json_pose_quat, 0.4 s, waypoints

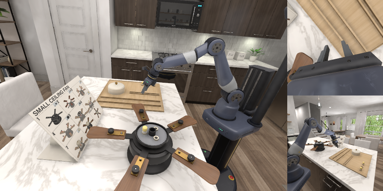R 577 -307 156, 23 -29 -93, -76 -65 2, 42. Base. Camera 1001 517 614, -40 -78 -47, -90 42 7
{"arm": {"position": [0.577, -0.307, 0.156], "rotation": [0.087, 0.891, -0.411, 0.169], "gripper": 0.042}, "base": [0.000, 0.000, 0.000]}

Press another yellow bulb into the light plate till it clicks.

{"arm": {"position": [0.515, -0.446, 0.128], "rotation": [0.108, 0.858, -0.470, 0.178]}}
